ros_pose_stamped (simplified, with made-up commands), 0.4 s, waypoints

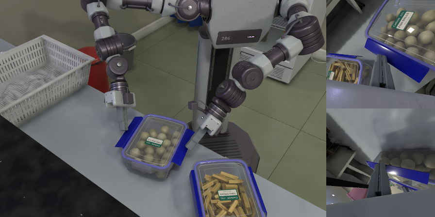R 481 -489 85, 75 3 -66, -52 64 -56, 0. L 584 -293 85, 35 -65 -67, -85 8 -52, 0. Camera 1286 -456 863, -76 9 -64, 12 99 0
right_pose: {position: {x: 0.4807, y: -0.4890, z: 0.0853}, orientation: {x: -0.394, y: 0.822, z: -0.162, w: 0.378}}
right_gripper: {position: 0.0000}
left_pose: {position: {x: 0.5839, y: -0.2929, z: 0.0847}, orientation: {x: 0.547, y: -0.733, z: 0.401, w: 0.057}}
left_gripper: {position: 0.0000}

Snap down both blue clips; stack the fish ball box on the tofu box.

right_pose: {position: {x: 0.4855, y: -0.4825, z: 0.0532}, orientation: {x: -0.394, y: 0.822, z: -0.162, w: 0.378}}
left_pose: {position: {x: 0.5805, y: -0.3006, z: 0.0523}, orientation: {x: 0.547, y: -0.733, z: 0.401, w: 0.057}}
